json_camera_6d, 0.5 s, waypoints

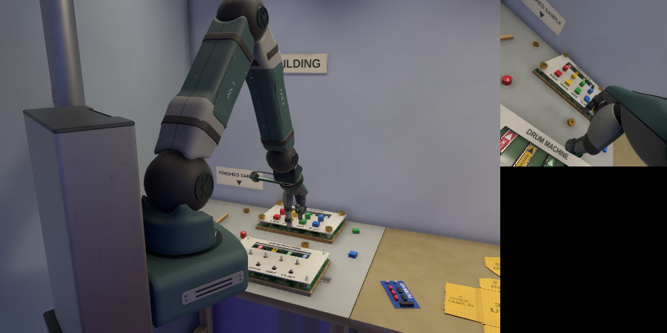R 127 153 1155, 2 97 24, 51 -21 83, 38, tips 15 11 124, 15 85 125, 6 43 75. Base. Camera 550, -1 -97 -26
{"arm": {"position": [0.127, 0.153, 1.155], "rotation": [-0.860, -0.110, 0.499, 0.511, -0.213, 0.833], "gripper": 0.038, "thumb": [0.015, 0.011, 0.124], "index": [0.015, 0.085, 0.125], "middle": [0.006, 0.043, 0.075]}, "base": [0.000, 0.000, 0.000]}

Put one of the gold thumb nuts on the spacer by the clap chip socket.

{"arm": {"position": [0.156, 0.192, 1.189], "rotation": [-0.840, -0.132, 0.527, 0.543, -0.227, 0.808], "gripper": 0.028, "thumb": [0.015, 0.015, 0.124], "index": [0.015, 0.077, 0.126], "middle": [0.006, 0.043, 0.075]}, "base": [0.000, 0.000, 0.000]}
